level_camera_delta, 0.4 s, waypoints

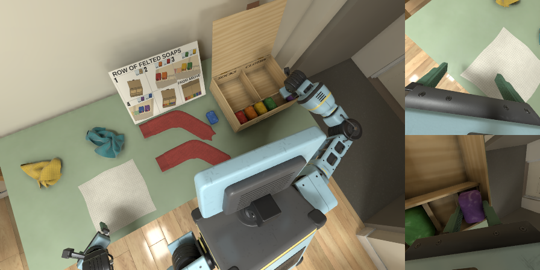R 562 938 541, 37 91 19, 80 -42 43, 46. L -336 930 -144, -44 86 26, 51 0 86, 110. Base. Camera 1868, 10 95 30, 99 -10 0

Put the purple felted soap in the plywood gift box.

R500504500500500500497 L500500500 B500500500
